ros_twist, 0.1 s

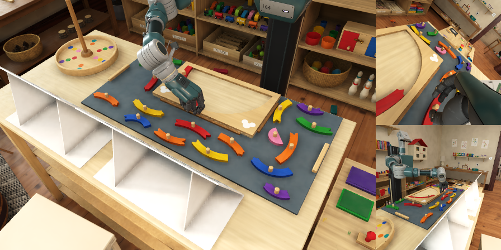R 602 -46 80, -1 0 -100, -15 99 0, 21, tips 15 29 124, 24 65 125, 6 65 125, -10 41 66, -21 39 59. Base. Camera 1187 394 780, -54 -42 -73, -57 82 -6

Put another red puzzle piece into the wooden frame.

twist: {linear: {x: 0.051, y: 0.053, z: -0.081}, angular: {x: 0.00, y: 0.00, z: 0.00}}
gripper: {position: 0.021}
thumb: {thumb_x: 0.000, thumb_y: 0.000, thumb_z: 0.000}
index: {index_x: 0.000, index_y: -0.011, index_z: 0.000}
middle: {middle_x: 0.000, middle_y: 0.000, middle_z: 0.000}
ring: {ring_x: 0.000, ring_y: 0.000, ring_z: 0.000}
little: {little_x: 0.000, little_y: 0.000, little_z: 0.000}
cmd_vel: {linear: {x: 0.000, y: 0.000}, angular: {z: 0.00}}
